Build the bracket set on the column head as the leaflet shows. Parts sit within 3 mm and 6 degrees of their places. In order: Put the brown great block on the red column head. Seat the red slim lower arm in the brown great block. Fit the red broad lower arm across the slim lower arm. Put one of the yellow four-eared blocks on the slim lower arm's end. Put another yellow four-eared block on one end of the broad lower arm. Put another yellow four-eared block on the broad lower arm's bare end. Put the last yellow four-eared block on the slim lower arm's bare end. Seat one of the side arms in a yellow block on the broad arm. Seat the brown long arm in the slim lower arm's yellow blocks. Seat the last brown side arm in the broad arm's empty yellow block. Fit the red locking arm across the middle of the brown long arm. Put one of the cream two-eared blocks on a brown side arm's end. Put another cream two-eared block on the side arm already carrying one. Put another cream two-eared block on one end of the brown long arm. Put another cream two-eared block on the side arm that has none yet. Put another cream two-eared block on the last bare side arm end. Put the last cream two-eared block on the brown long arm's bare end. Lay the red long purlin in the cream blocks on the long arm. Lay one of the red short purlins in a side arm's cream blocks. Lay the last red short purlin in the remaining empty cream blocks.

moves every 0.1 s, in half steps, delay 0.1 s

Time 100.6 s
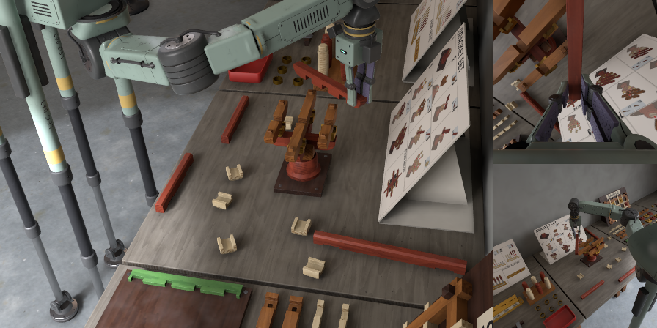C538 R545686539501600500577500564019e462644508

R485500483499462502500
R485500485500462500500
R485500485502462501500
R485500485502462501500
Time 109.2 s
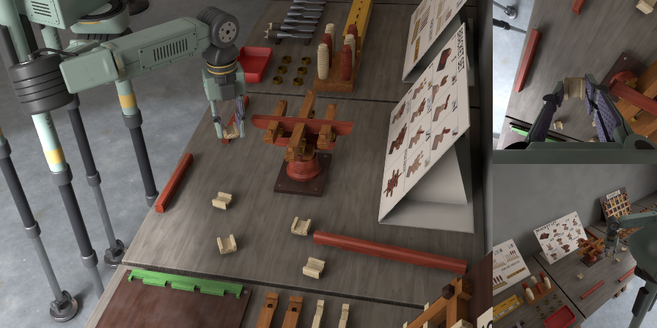C538 R477698540501600500598500519033e401636492

R560450532502528501500e584490503
R575474538500534500500e602500504
R580486542500536500500e607504508
R578492542500534500500e595494516
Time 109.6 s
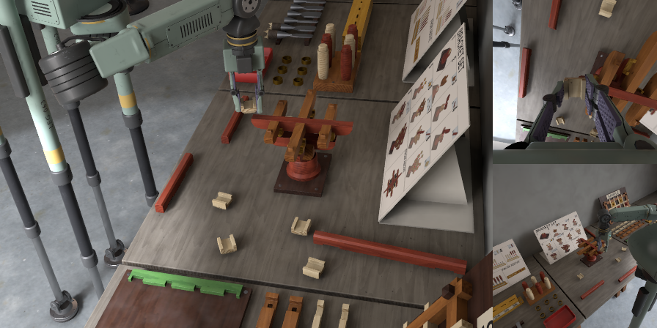C538 R491690548500600500600500497033e420635493

R573494537500534500500e587498519
R559498531499526497500e570514514
R543502522499520497500e550514510
R525508513501512498500
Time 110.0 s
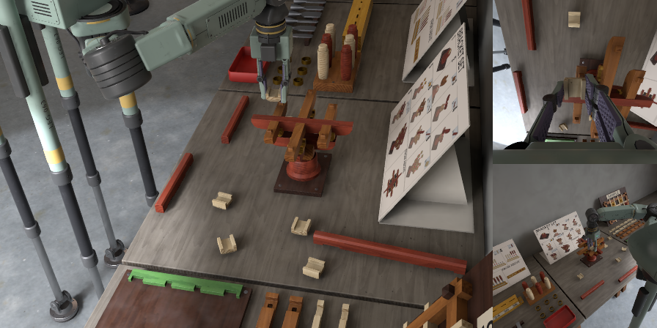C538 R504690555500600500597500477033e436637496

R512512507500506500500
hold
hold
R500500500501500498500
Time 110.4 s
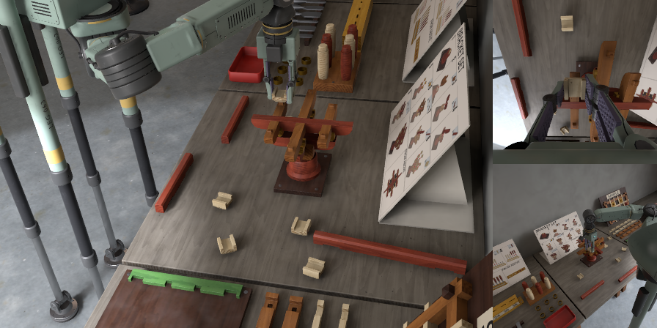C538 R506691556500600500597500474033e438637497

hold
hold
R500502500
R500506500503500499500
R500510500
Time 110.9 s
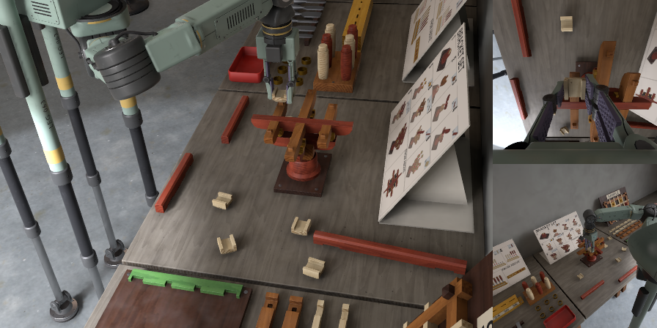C538 R506691556500600500597500474033e437638496

R500512500
R500512500
R500512500
hold
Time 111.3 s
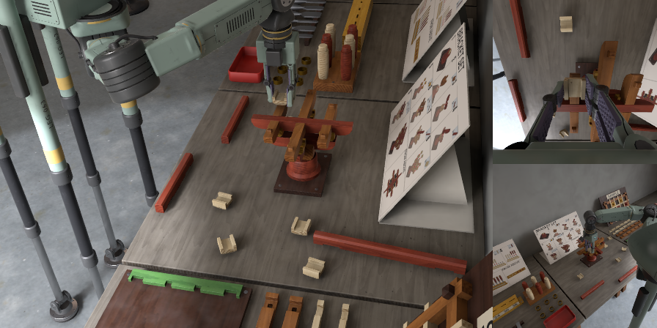C538 R506693556501600501597500474033e437639496

hold
hold
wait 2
R500500500500500500511
hold
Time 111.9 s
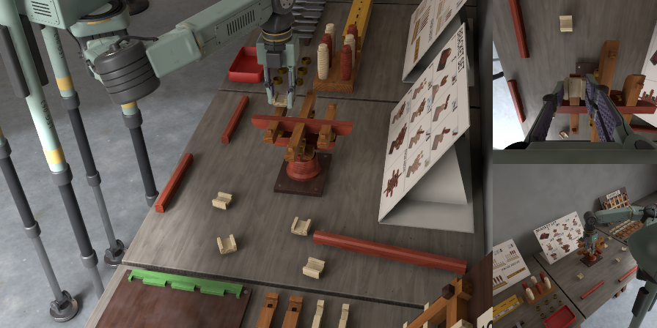C538 R506694556501600501597500474033e437639496

hold
hold
hold
hold
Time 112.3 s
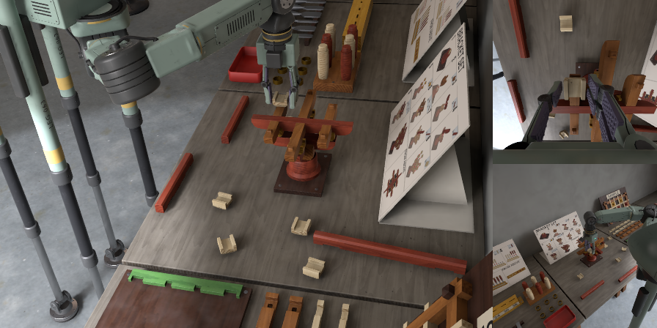C538 R506694556501600501597500474044e437639496

R500490500
R500472500
R493460495500494500500
R487458486500486500500
R478470475500478500500
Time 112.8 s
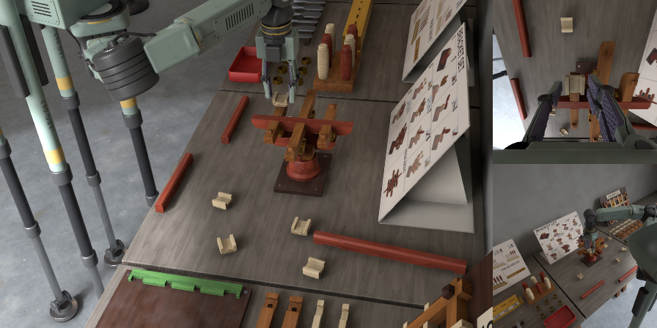C538 R505688555501600501597500477044e435637496

R471486466500470500500
R466496462500464500500
R464500461498462499500
R464500461498462499500
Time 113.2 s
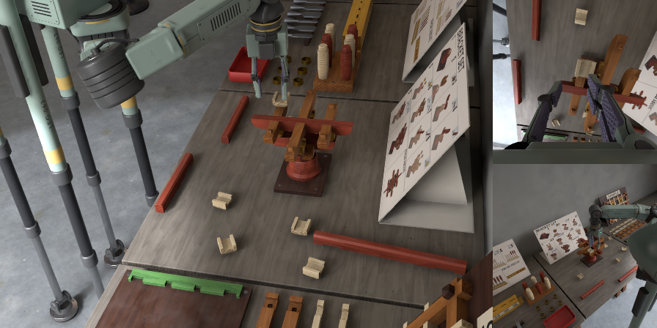C538 R499685549501600502600499496044e429640493

R464500461499460502500e454520485
R465504459499462502500e445500492
R464510461499462502500e444498494
R462520460498462499500e447520491
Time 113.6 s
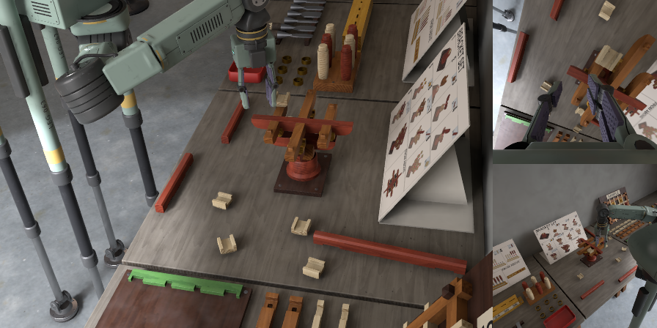C538 R492686541501600501597499524044e418643490

R464530461500462500500e442516493
R464542461499462502500e439510496
R464552461497462501500
R466560462500462500500
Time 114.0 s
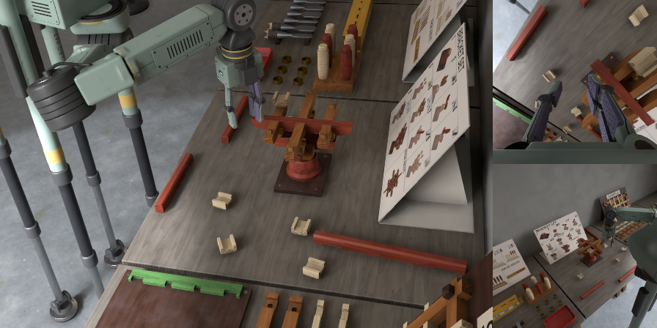C538 R483693531500600501584499554044e403648488

R465564459500462500500
R463566458500462500500
R464566463498462499500
R465568464497464501500
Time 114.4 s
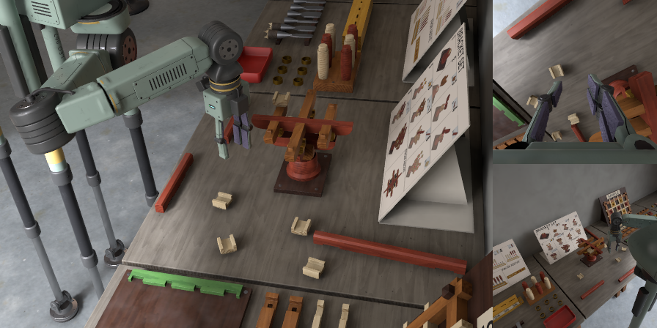C538 R476707523500600501566499575044e392661488

R467568464497464501500
R473558471500472500500
R482546481500482500500
R491530490500490500500
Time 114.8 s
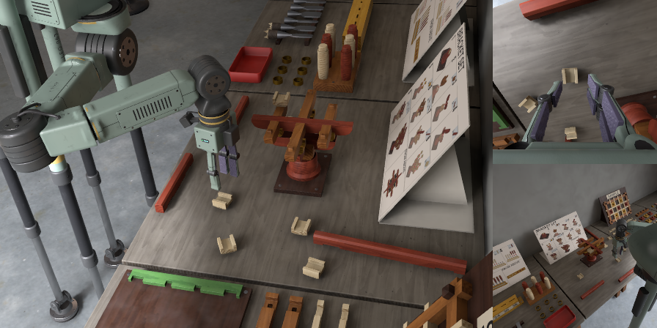C538 R470719516500600500549500587044e384668489

R497512497
hold
R500500500
hold
